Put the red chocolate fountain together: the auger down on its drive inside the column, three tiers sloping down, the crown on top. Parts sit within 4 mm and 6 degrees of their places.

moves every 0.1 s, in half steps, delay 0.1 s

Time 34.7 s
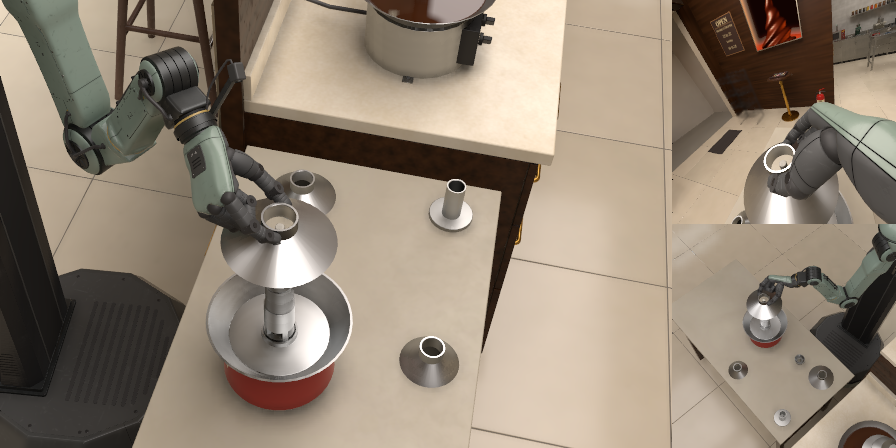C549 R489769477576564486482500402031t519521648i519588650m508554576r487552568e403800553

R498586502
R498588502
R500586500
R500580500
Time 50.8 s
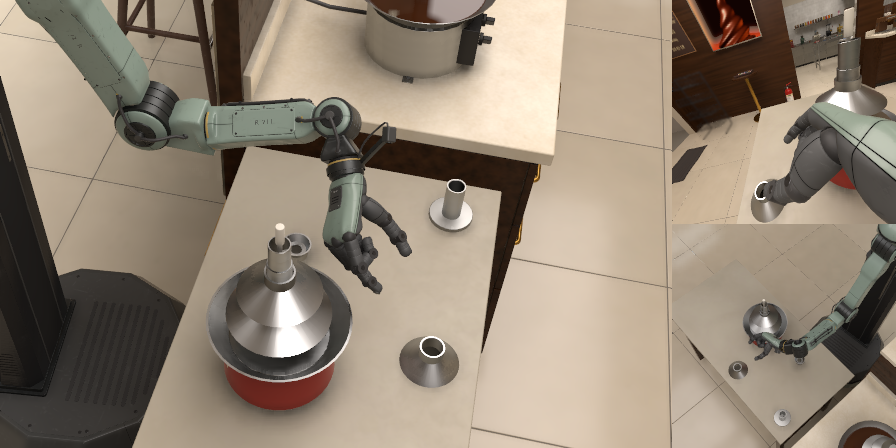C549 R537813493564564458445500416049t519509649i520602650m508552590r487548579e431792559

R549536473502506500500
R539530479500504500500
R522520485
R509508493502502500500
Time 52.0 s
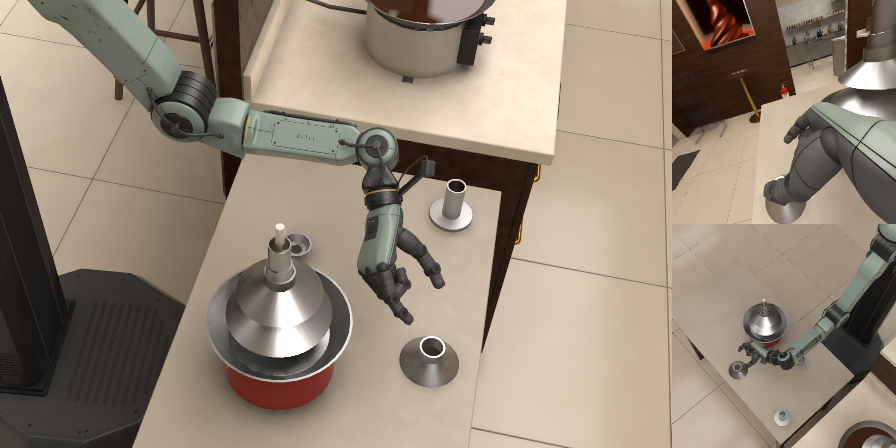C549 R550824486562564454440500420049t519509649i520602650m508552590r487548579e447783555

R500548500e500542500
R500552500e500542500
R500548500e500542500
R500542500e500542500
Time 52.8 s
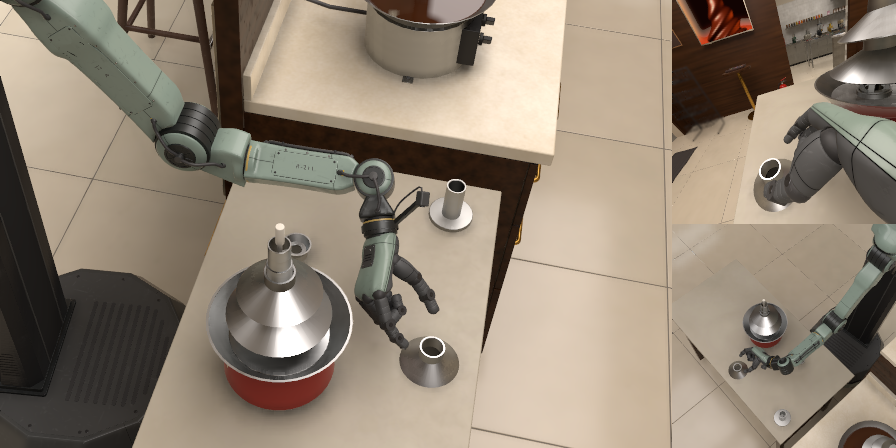C549 R550842486562564454440500420049t519509649i520602650m508552590r487548579e447801555

hold
hold
hold
R507512495t500501500
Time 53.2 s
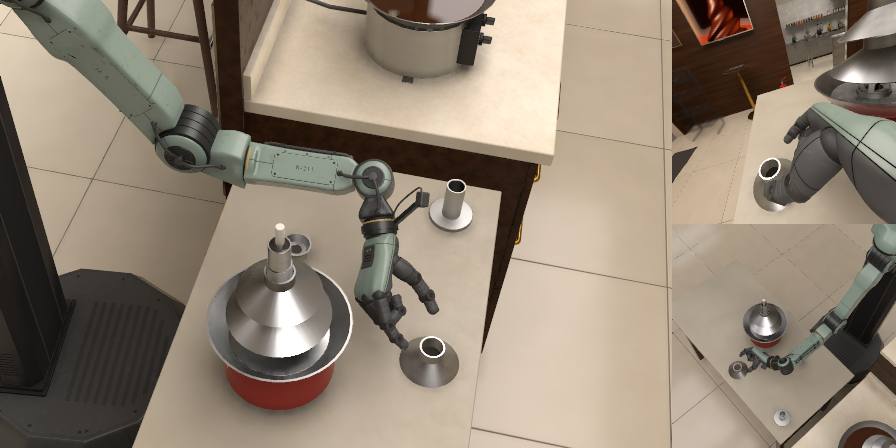C549 R550842486562564454440500420049t519509649i520602650m508552590r487548579e447803555

R513522490t500504500i500496500
R517524488t500505500
R515526488t500505500i500496500
R517526488t500505500i500495500
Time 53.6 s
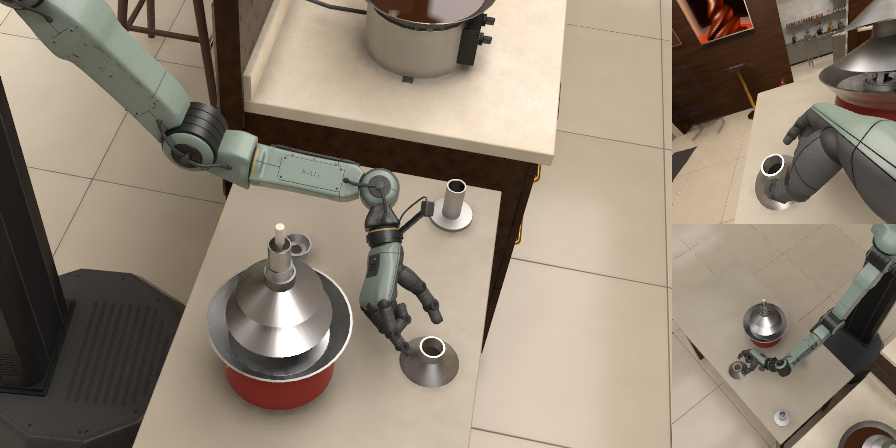C549 R553847484562564454440500420043t519513649i520599650m508552590r487548579e450800554

R517526490t500504500i500495500
R515522490t500504500i500495500
R513520490t500504500i500495500
Rt500504500i500495500
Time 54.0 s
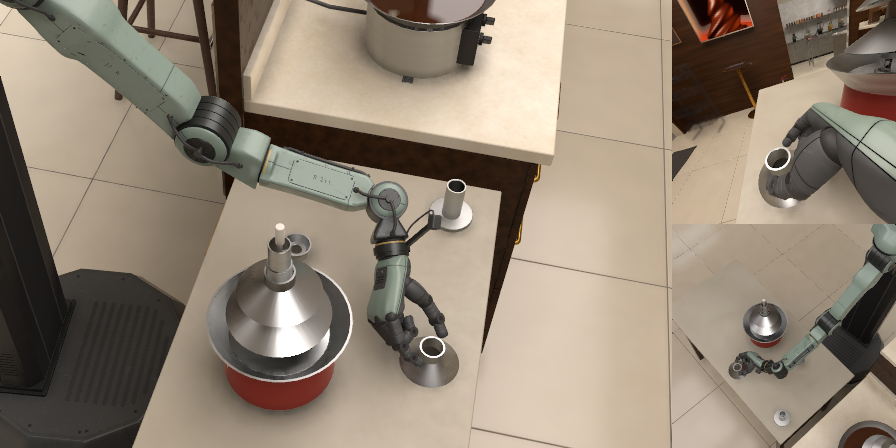C549 R557853481562564454440500420034t519519649i520593650m508552590r487548579e458793551

R502502500t500504500i500495500
Rt500504500i500495500
Rt500504500i500495500
Rt500504500i500495500
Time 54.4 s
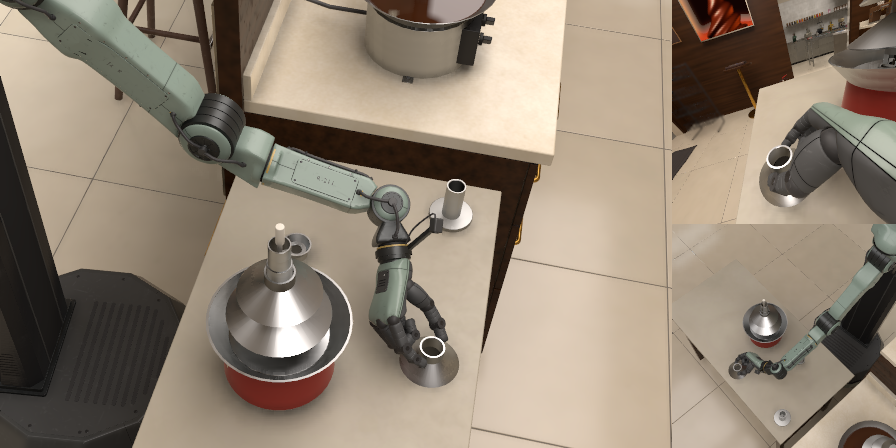C549 R557853481562564454440500420027t519524649i520587650m508552590r487548579e458792551

Rt500504500i500494500
Rt501500500i500498500
Rt501507499i501491498m500500498r500500499
Rt501516497i502484496m500500496r500500496
Rt501521495i502480494
Rt501521495m500500496r500500496
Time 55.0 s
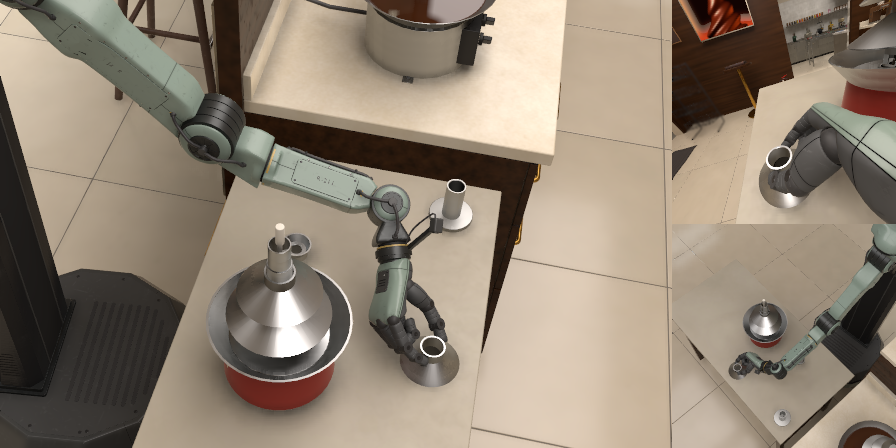C549 R557853481562564454440500420023t520525649i520583650m508552588r487549578e458792551

Rt501522495i503480495m500500496r500500497
R500496500m500500496r500500497
R500480500t502521495m500500496r500501497
R498460500
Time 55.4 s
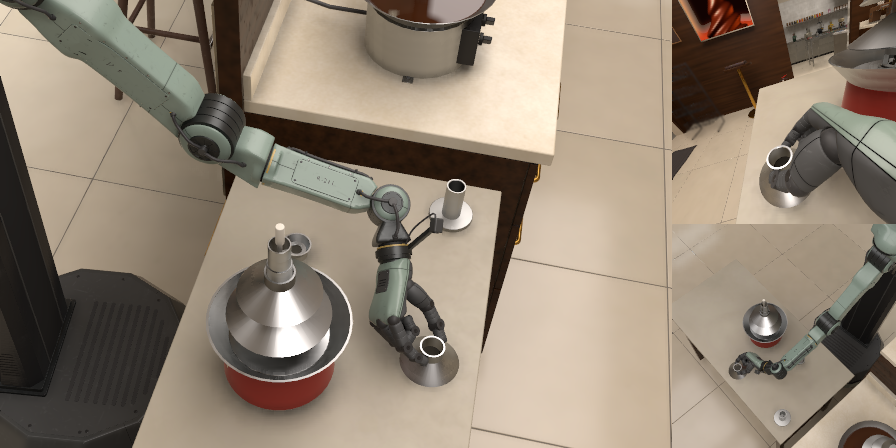C549 R557853481562564454440500420022t519526648i520583650m508552582r487549573e458792551

R496442501500498500500m500500496r500501497
R494428499500496500500
R490424497500494500500m500501497r500501497
R484426498500490500500
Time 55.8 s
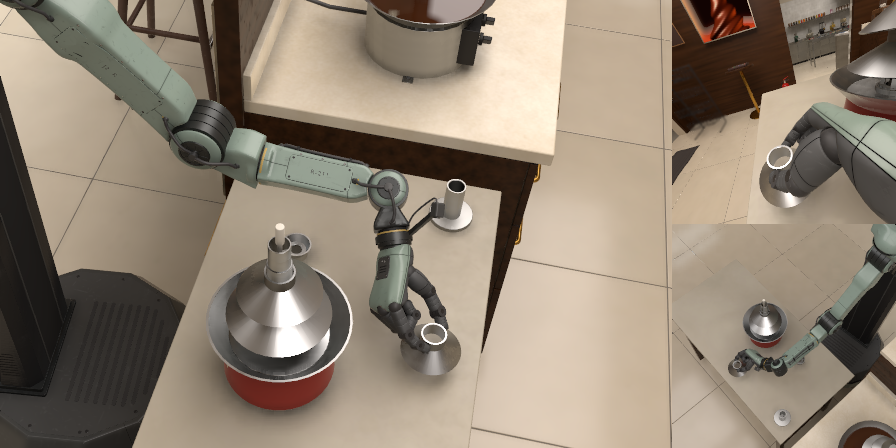C549 R556841481562565455442500419022t519527648i520584650m508552578r487550570e453797552

R477428497500488500500
R473424496498486498500
R471420496498482498500
R467416496500480500500
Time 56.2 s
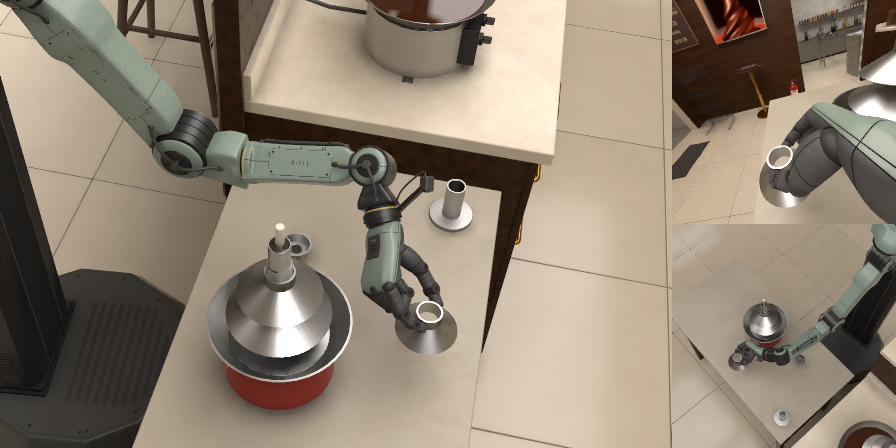C549 R552824481566565461449500414023t519527648i520584650m508553576r487551568e445803552

R463410495500478500500
R461406495500476498500
R459404493498476498500
R457404494498476500500
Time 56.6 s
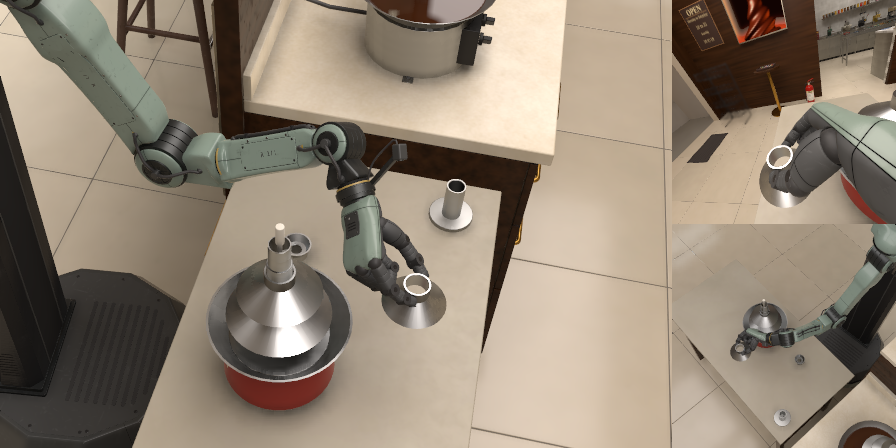C549 R543802481572564475467501406023t519527648i520584650m508553576r487551568e436808549

R457406494500476500500
R457406494500476500500
R455406492500476500500
R451408493500476500500
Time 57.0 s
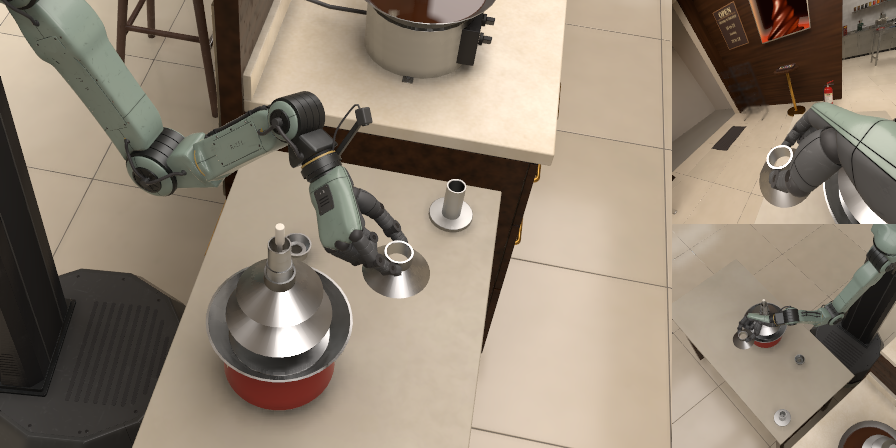C549 R534784480575564487483500402023t519527648i520584650m508553576r487551568e435808545

R447412493500476500500
R442414492500474500500
R436418488502472500500
R427426486502470500500
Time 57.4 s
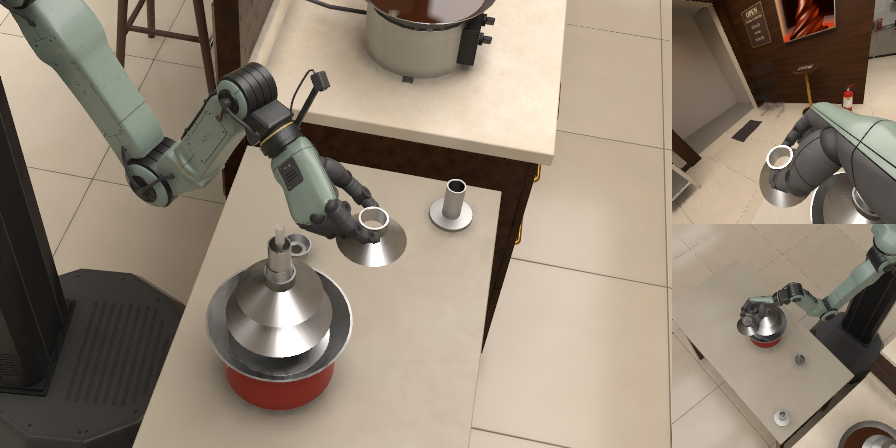C549 R522764479577564501501499400023t519527648i520584650m508553576r487551568e437804534

R419440485500468500500
R411458486500468500500
R407482484502468500500
R418502487502472500500
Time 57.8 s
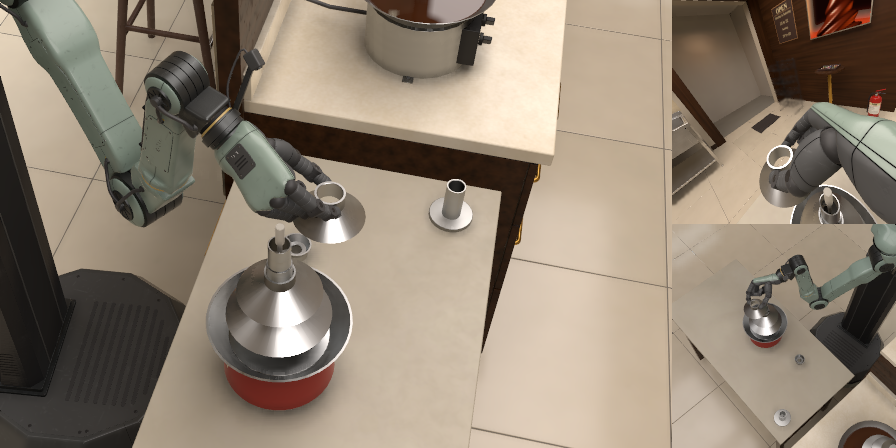C549 R505751477574564518525499403023t519527648i520584650m508553576r487551568e432798518

R440514490502478500500
R463516493502486502500
R483512496502494502500
R494504499
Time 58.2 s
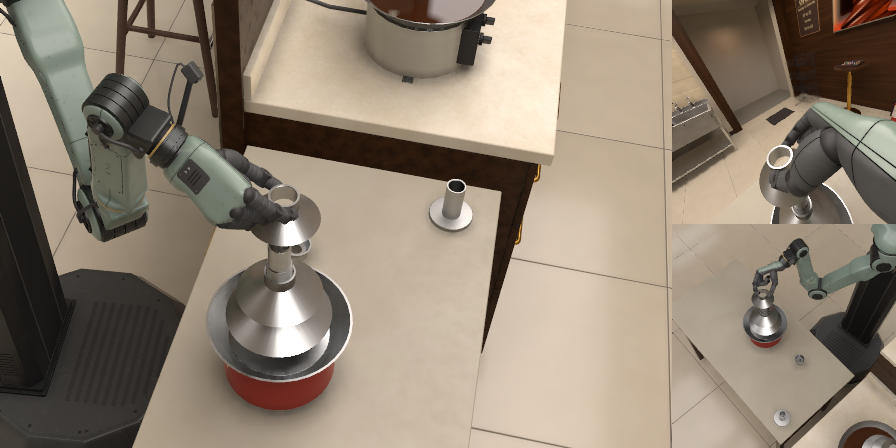C549 R490753476570564531541499409023t519527648i520584650m508553576r487551568e419800511

hold
hold
R500500500
hold
R500506500
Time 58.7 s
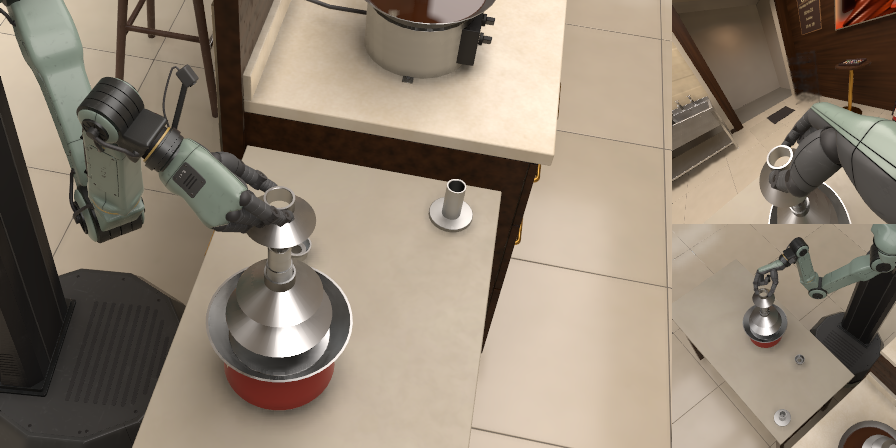C549 R490753476570564531541500409023t519527648i520584650m508553576r487551568e419800511

R500520500
R500536502
R500550502502500500500
R500560502
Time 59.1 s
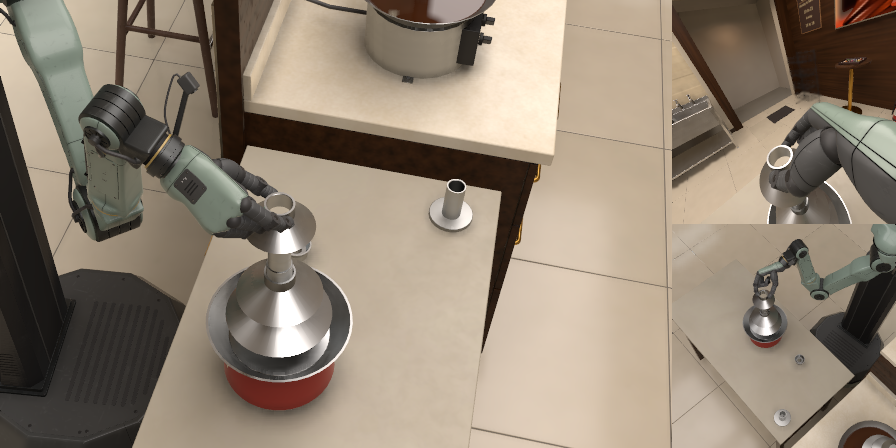C549 R490758476570564531541500409023t519527648i520584650m508553576r487551568e417803514

R500566502
R500562502
R498554502
R498548500
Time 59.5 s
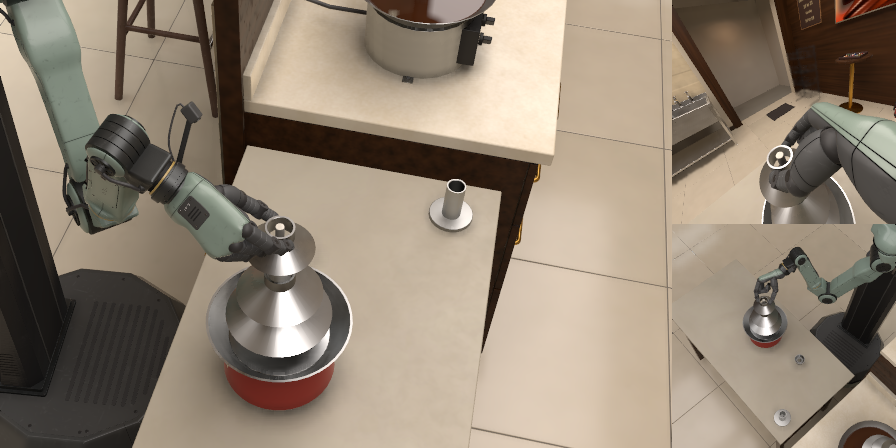C549 R490771476570564532541501409023t519527648i520584650m508553576r487551568e411810524

R500546500
R500540500
R500530500
R500518500
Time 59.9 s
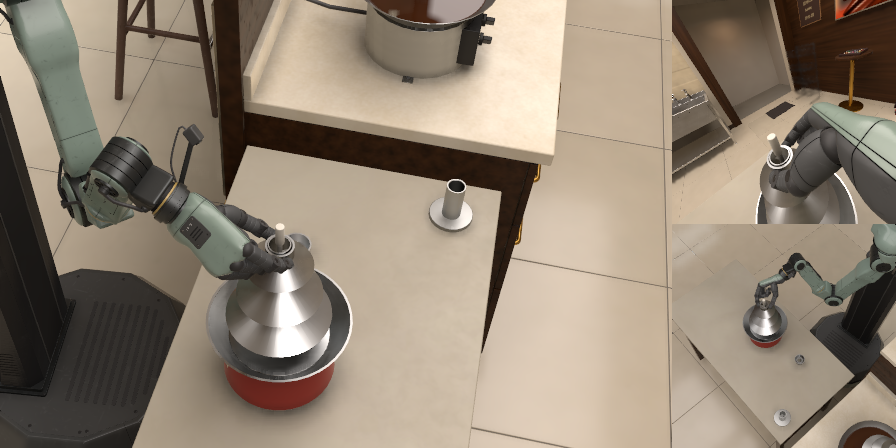C549 R490782476570564532541501409023t519527648i520584650m508553576r487551568e407814531

R500510500
hold
hold
R500502500t502516497i502483496m500501499r500501500
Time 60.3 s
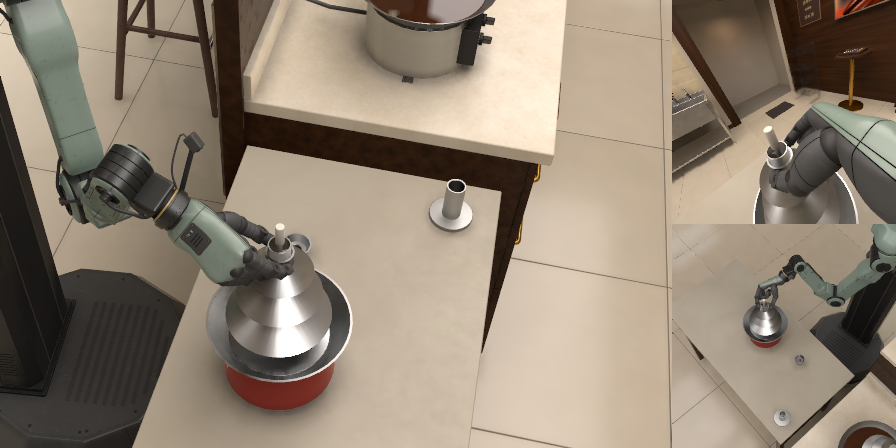C549 R490784476570564532541501409023t519527648i520584650m508553576r487551568e406815533

R500504500t501506499i501493499m500501500
Rt500499500i500501500m500499500r500499500
Rm500499501r500499500
Ri500501500
Rt499500500
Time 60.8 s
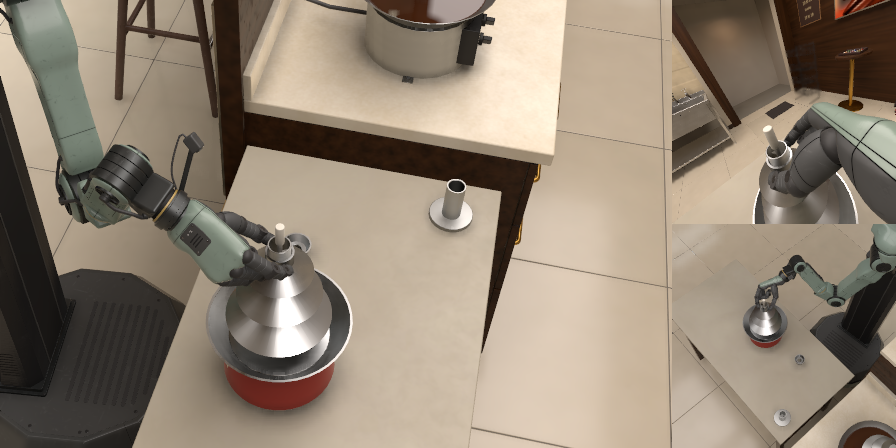C549 R490785476570564532541501409025t519525649i520586650m508553576r487550568e406815534

Rt500498500i500502500
R494498499
R481490491t500494500i500507500m500500504r500499503
R462488485500502500500t500492500i500509500m500500507r500499506
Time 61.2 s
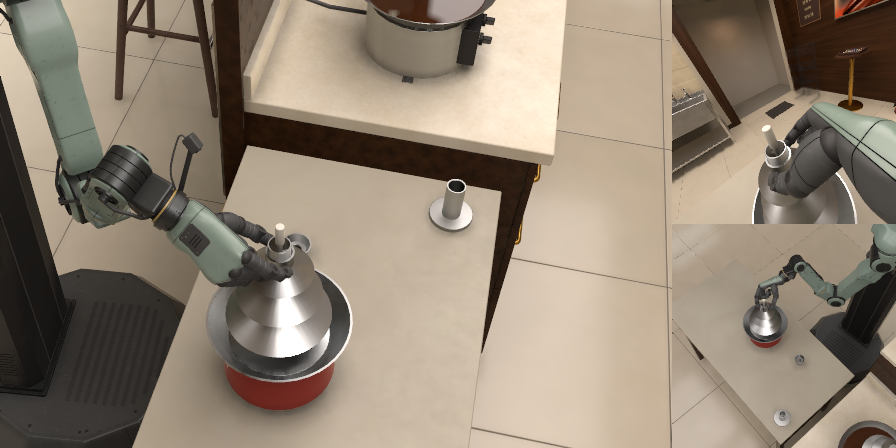C549 R488784475570564532541501409030t519522649i520589650m508553578r487550568e405815533

R441496484500510500500t500490500i500511500m500499508r500498507
R432512487498518502500t500489500i500510500m500500507r500499507
R437532496499526504500i500508500m500500505r500500506
R450548507499532504500m500500504r500500504
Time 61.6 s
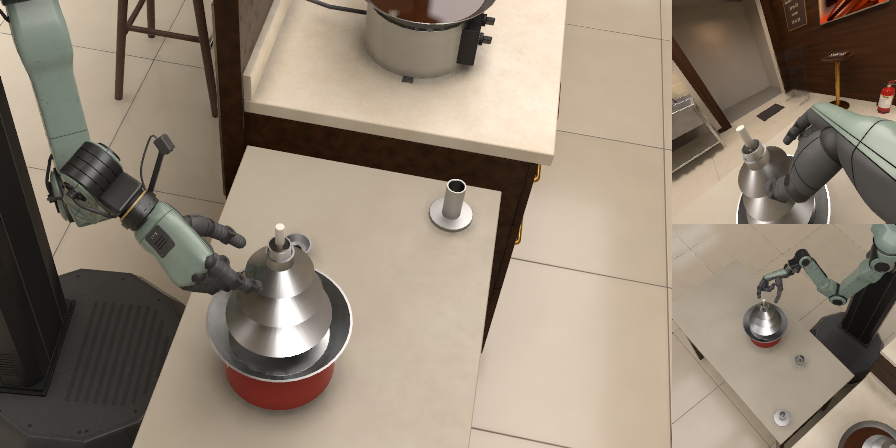C549 R476785472572565524531500405047t519511649i520601650m508552587r487548577e401817535

R462556515499536504500
R468558520499536506500
R475556528501534506500
R482552535501534506500
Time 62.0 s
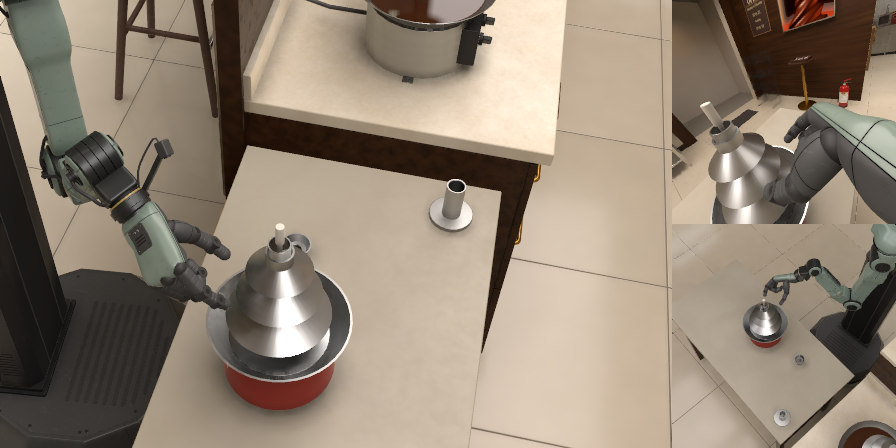C549 R467799475573568502502501400051t519508649i520604650m508552589r487548579e391822559

R491550542499534506500
R498544549499530506500
R505534552501526506500
R509526553503522506500
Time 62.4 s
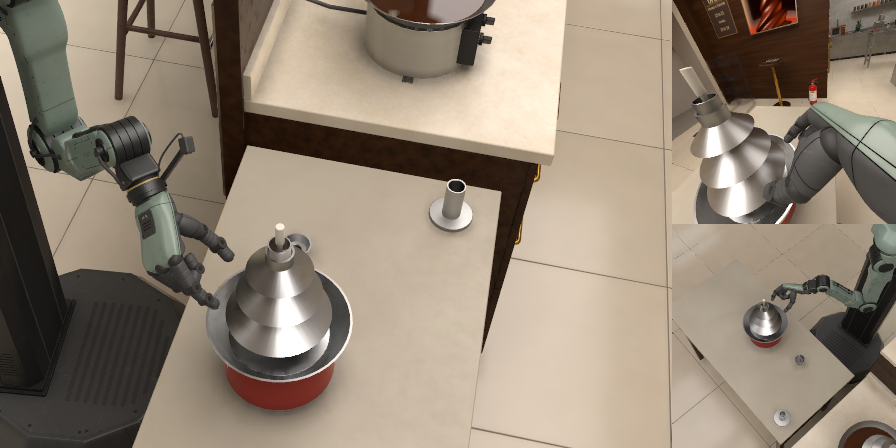C549 R466809485569571485479500402051t519508649i520604650m508552589r487548579e381822572

R513524553503520504500
R515520554501516504500
R516516560501514504500
R516516562503514504500
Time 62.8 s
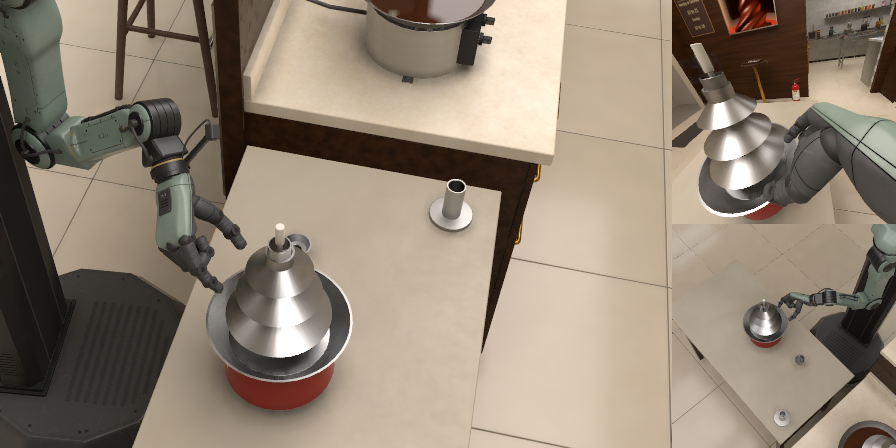C549 R469813497564573476465500406051t519508649i520604650m508552589r487548579e375822572

R519516564502510502500
R519518568502508500500
R520522572502508502500
R521528580502506502500
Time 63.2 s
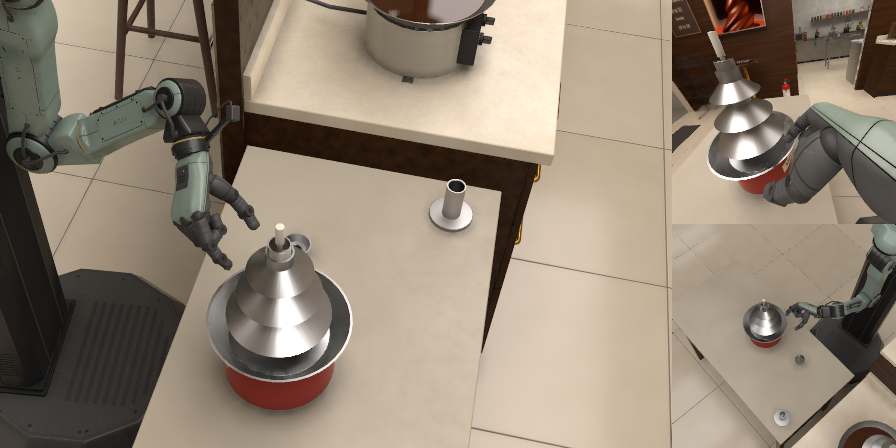C549 R472816510562573472458500409051t519508649i520604650m508552589r487548579e374822569

R523536584502502500500
R521546584500500500500
R521556580
R520568574502496498500
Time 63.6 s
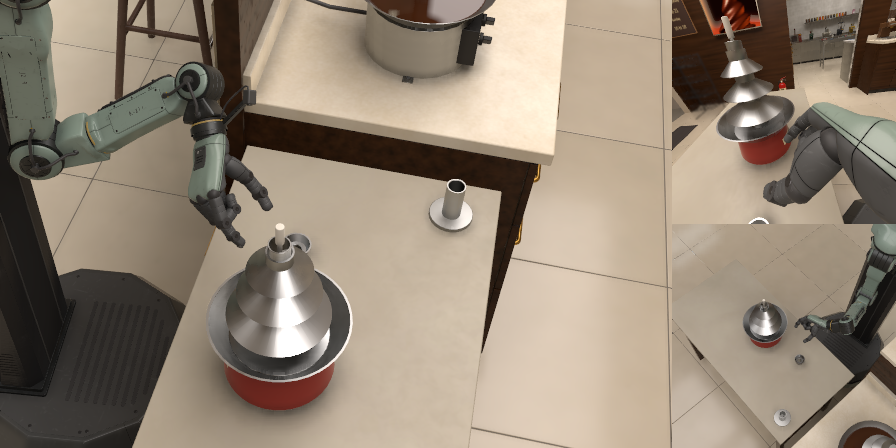C549 R477825528561572469456499410051t519508649i520604650m508552589r487548579e374822565

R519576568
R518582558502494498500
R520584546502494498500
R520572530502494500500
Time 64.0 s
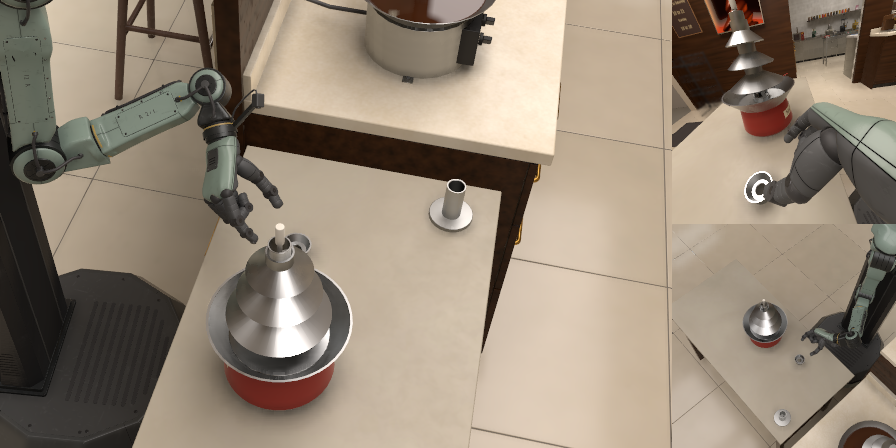C549 R481841542564570470458499409051t519508649i520604650m508552589r487548579e374822562

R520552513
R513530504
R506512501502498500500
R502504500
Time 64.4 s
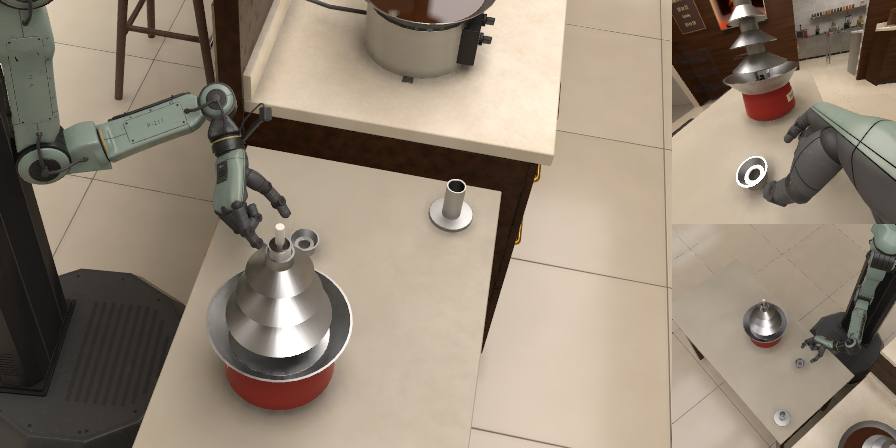C549 R484851545565570472460500408051t519508649i520604650m508552589r487548579e376822563

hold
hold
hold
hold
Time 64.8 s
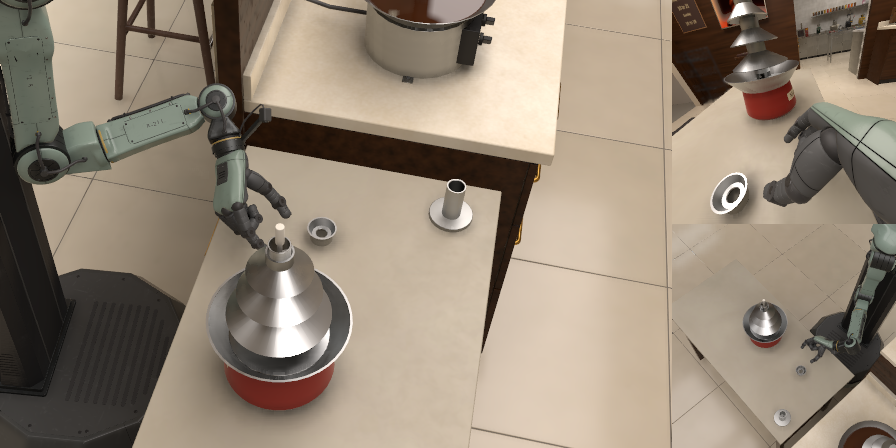C549 R485851545565571472460500408051t519508649i520604650m508552589r487548579e376822563

R513500510500496500500
R527498523500492500500
R537494535500488502500
R538492541500488502500
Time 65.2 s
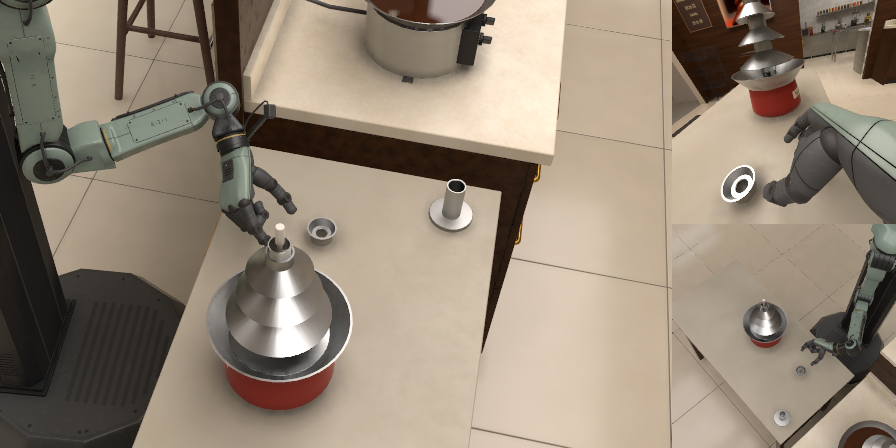C549 R488851549566571475464500407051t519508649i520604650m508552589r487548579e378822563

R532498530500490500500
R526506513
R517506504500496500500
R508502501
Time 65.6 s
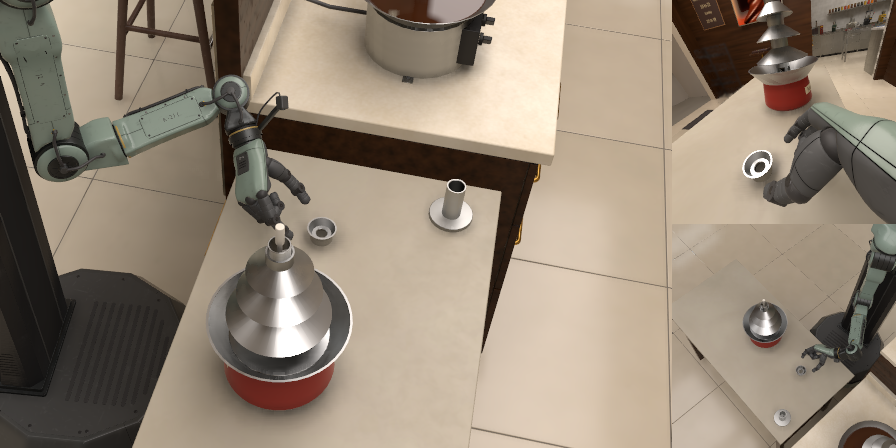C549 R495851554567571479470500405051t519508649i520604650m508552589r487548579e383823565

hold
R500500500
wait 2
R510508497t500505500i500497500
R518514496t500506500i500496500
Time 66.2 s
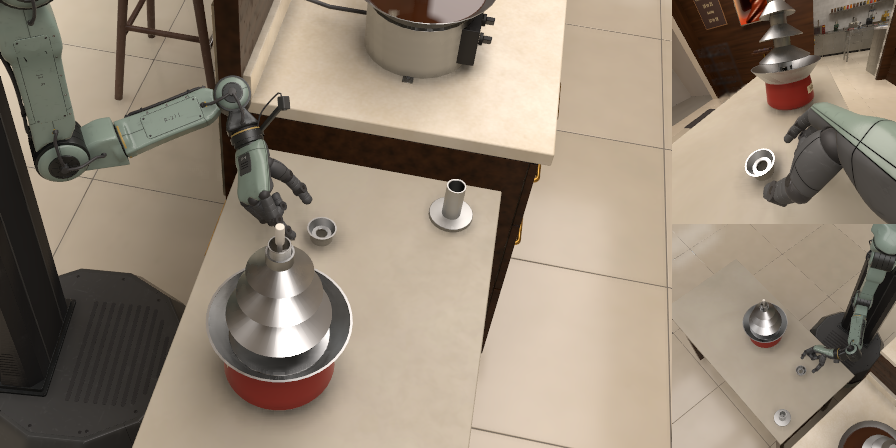C549 R496851554567571479471500404051t519508649i520604650m508552589r487548579e384823565

R522514495t501506500i500496500
R522514495t501505500i500496500
R519516493t500504500i500496500
R519516493t500504500i500496500
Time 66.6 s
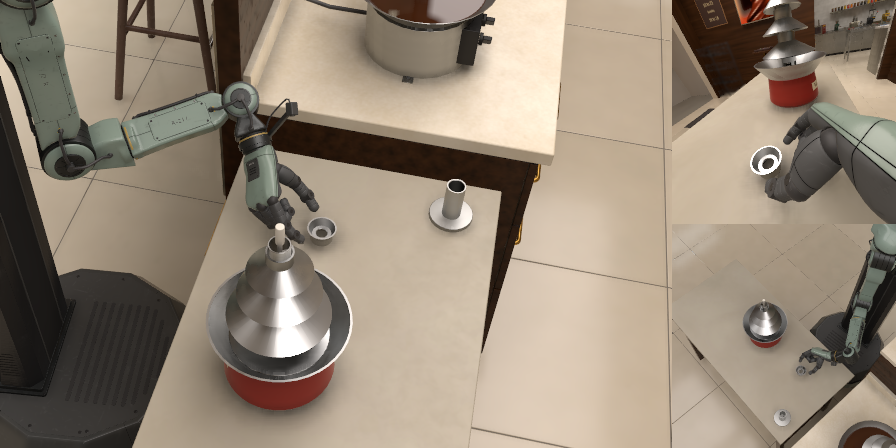C549 R500854553567571479471500404042t520514649i520599650m508552589r487548579e387823567

R519514493t500504500i500495500
R520514495t500504500i500495500
R520514495t500504500i500495500
R517514494t500503500i500495500
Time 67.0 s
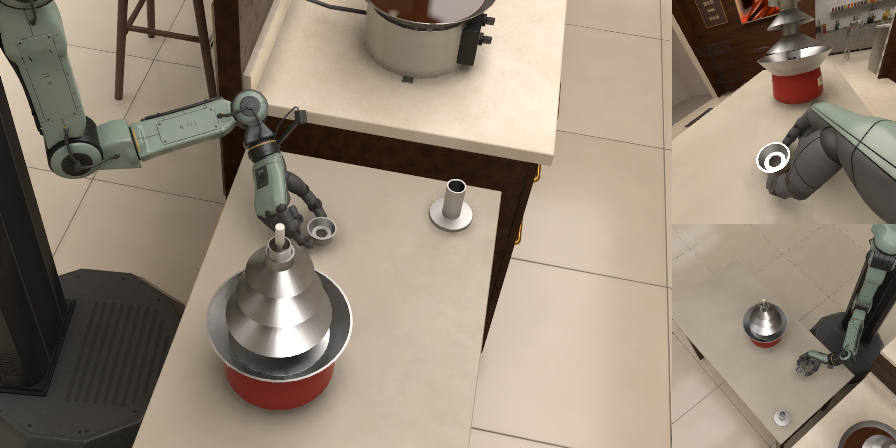C549 R505858552567571479471500404033t519520649i520593650m508552589r487548579e391823568

Rt500503500i500494500
Rt500503500i500494500
Rt499504500i500494500
Rt499504500i500494500
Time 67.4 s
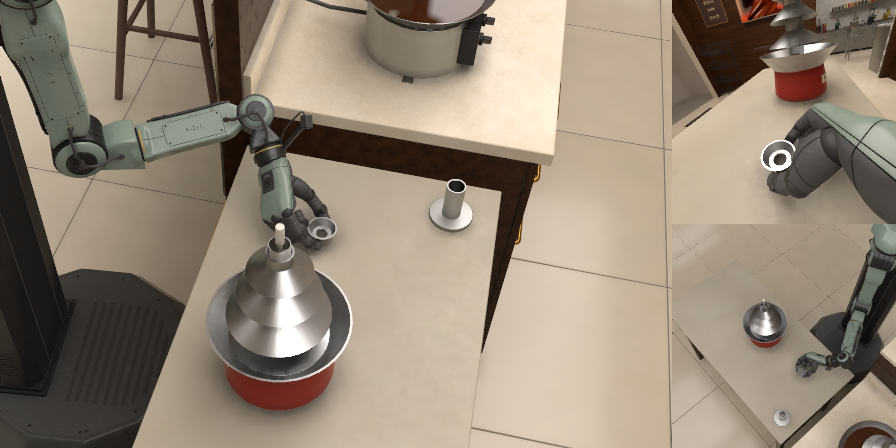C549 R507859551567571479471500404027t520523649i520587650m508552589r487548579e392823568

Rt499504500i500494500
Rt500503499i501496499
Rt500509498i501491497m500500497r500501498
Rt501514497i502487496m500500496r500500496
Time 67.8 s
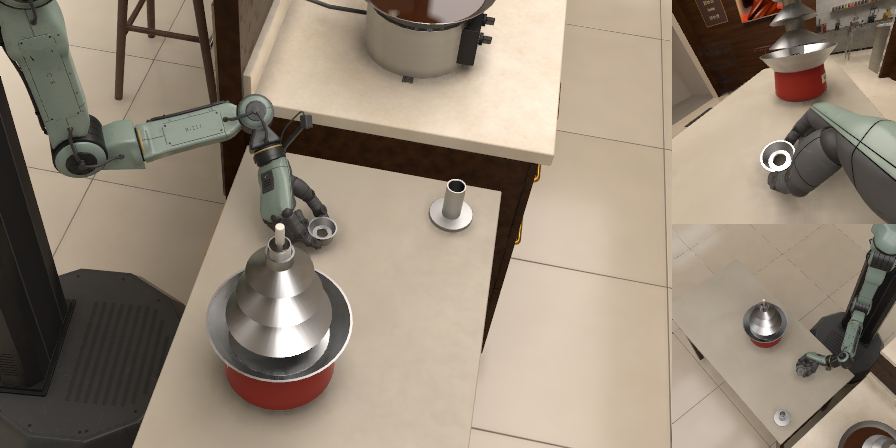C549 R507859551567571479471500404024t520524649i520583651m508552589r487548579e392823568

Rt500509499i501492499
R502500500t500507499i501494499m500500496r500500497
Rt500509499i501492499m500500496r500500497
Rt500506499i500493498m500500496r500500497
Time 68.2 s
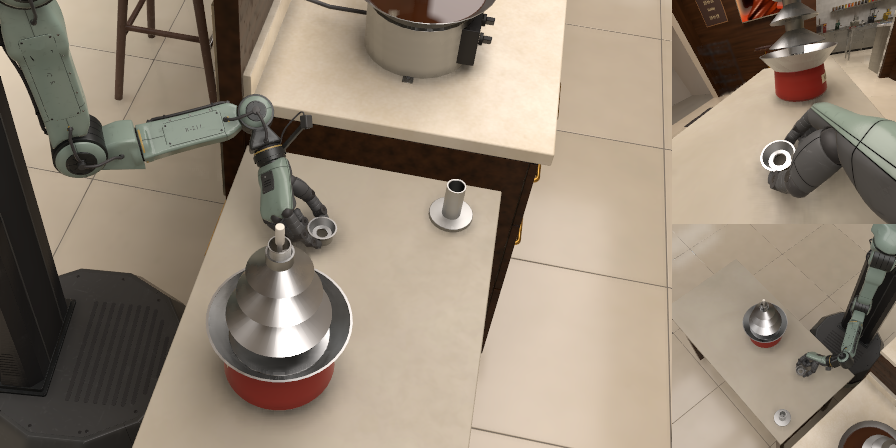C549 R507860551567571479471500404023t520525648i520583650m508552585r487548575e392823568

R500498500m500500496r500501497
R500482500i501493499m500500496r500501497
R500460500r500501497
R501434496m500501498
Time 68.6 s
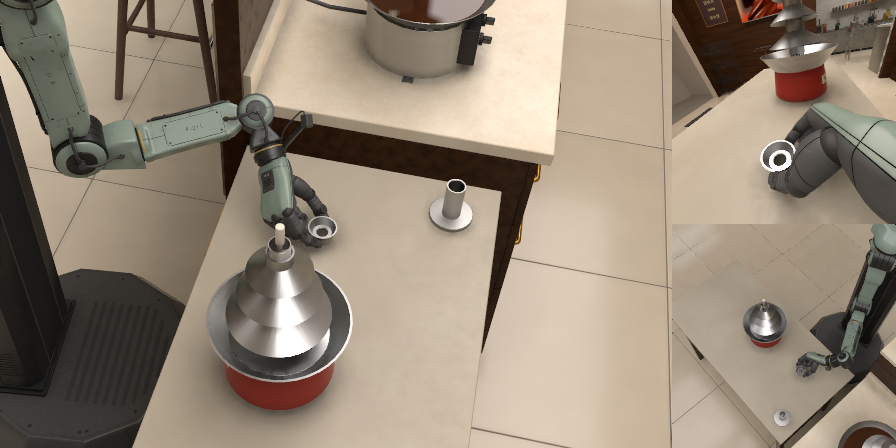C549 R507857551567571479471500404023t520525648i520583650m508552579r487550571e392823568

R502416488500498498500t501507499m500501498r500501498
R504410473500494500500t501509499i501491498m500501498
R505408461500490500500t501510499i501490498r500502499
R506408453500486498500t501512498i501488497r500501499
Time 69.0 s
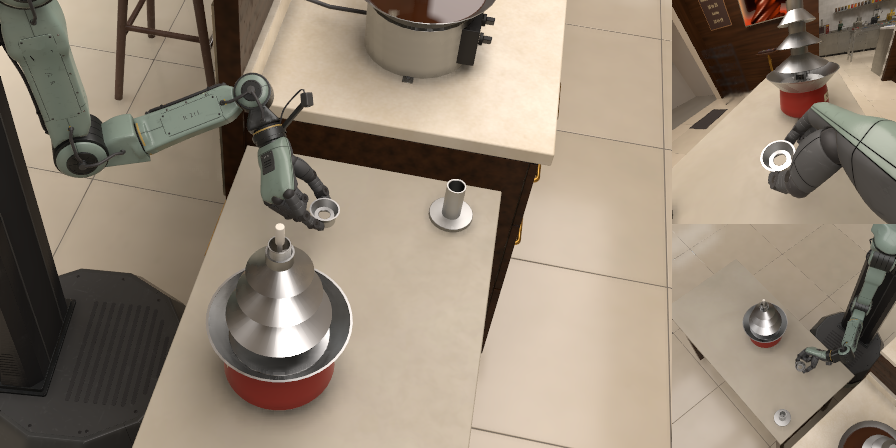C549 R508841548568571481473500404024t520525648i520583650m508553577r487550569e393822568

R505412449500486498500t501513498i502487497
R505412445498486500500t501515497i502485496
R505414445498484500500
R505414445500484498500
